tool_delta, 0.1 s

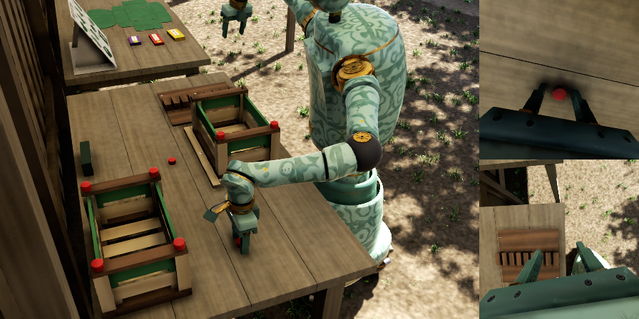R -25 639 1730, -15 96 23, 86 1 52, 66. L 2 863 830, 0 100 0, -34 0 94, 50. Base. Camera 869, 0 59 81, 100 0 0

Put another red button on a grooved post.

R500500500500500500500 L500500500500500500460 B500500500
